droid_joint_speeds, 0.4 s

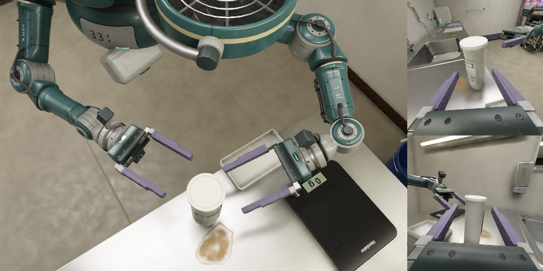R joints 52 5 -70 84 -139 1 10, 396 212 164, 36 92 13, 93 -36 0, 80. L joints 54 84 -61 69 -19 71 -92, 387 343 132, 52 -78 -34, -83 -56 0, 80. Torso joints 548. Camera 576 310 736, -43 -9 -90, -21 98 0

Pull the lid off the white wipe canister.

[0.33, -0.50, -0.19, -0.76, 0.14, -0.23, 0.07, 0.00, -0.09, -0.27, -0.04, 0.18, -0.07, -0.44, -0.01, 0.00, 0.000]
